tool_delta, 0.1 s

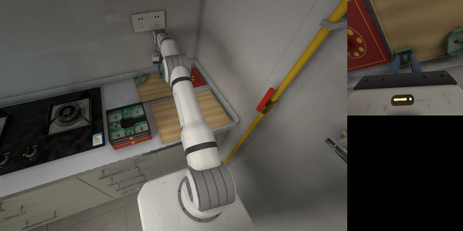R -73 641 841, 0 100 0, -99 0 -15, 28. Base. Camera 688, 0 80 60, 100 0 0

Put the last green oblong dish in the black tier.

R500500503500500500500 B500500500
